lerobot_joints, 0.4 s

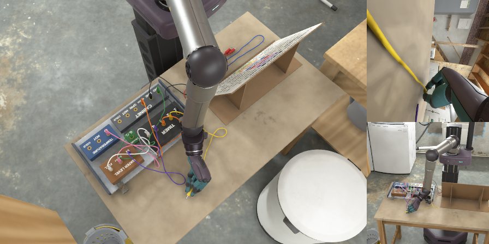R joints 24 89 -8 91 6 -64 -56, 513 -322 1, 20 -79 -57, 98 20 7, 0, tips 12 36 124, 15 57 127, 7 45 63, -10 41 56, -22 42 51. Torso joints 862. Base. Camera 698 -430 1149, -33 20 -92, 63 78 -5
{"j1.pos": 24.5, "j2.pos": 88.9, "j3.pos": -7.7, "j4.pos": 90.8, "j5.pos": 6.2, "j6.pos": -64.2, "j7.pos": -55.5, "grip.pos": 0, "thumb_x.pos": 12.2, "thumb_y.pos": 36.4, "thumb_z.pos": 124.1, "index_x.pos": 15.4, "index_y.pos": 57.2, "index_z.pos": 126.9, "middle_x.pos": 6.5, "middle_y.pos": 44.7, "middle_z.pos": 63.2, "ring_x.pos": -9.6, "ring_y.pos": 41.4, "ring_z.pos": 56.5, "little_x.pos": -21.9, "little_y.pos": 41.5, "little_z.pos": 51.3, "t1.pos": 862.0, "forward.pos": 0.0, "left.pos": 0.0, "turn_left.pos": 0.0}

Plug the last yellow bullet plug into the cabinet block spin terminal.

{"j1.pos": 23.6, "j2.pos": 76.0, "j3.pos": -9.2, "j4.pos": 102.1, "j5.pos": 4.5, "j6.pos": -62.1, "j7.pos": -54.5, "grip.pos": 0, "thumb_x.pos": 14.8, "thumb_y.pos": 44.1, "thumb_z.pos": 122.2, "index_x.pos": 17.6, "index_y.pos": 44.0, "index_z.pos": 122.9, "middle_x.pos": 6.5, "middle_y.pos": 44.8, "middle_z.pos": 62.7, "ring_x.pos": -9.8, "ring_y.pos": 43.5, "ring_z.pos": 55.4, "little_x.pos": -21.5, "little_y.pos": 41.3, "little_z.pos": 51.6, "t1.pos": 862.2, "forward.pos": 0.0, "left.pos": 0.1, "turn_left.pos": 0.0}
